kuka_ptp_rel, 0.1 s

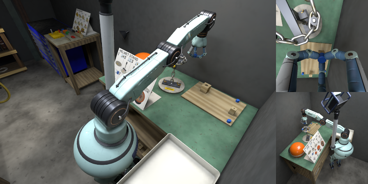R joints -50 63 13 0 95 25, 449 548 265, 2 12 -99, 91 41 6, 16, tips 0 -16 132, 13 7 131, -15 8 132. Torso joints 310. Base. Camera 144 -386 738, -7 75 -66, 100 9 -1

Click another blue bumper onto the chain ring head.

PTP_REL {A1 -1.61, A2 -0.41, A3 -0.18, A4 0.47, A5 0.80, A6 -1.92}
GRIP(1.5)
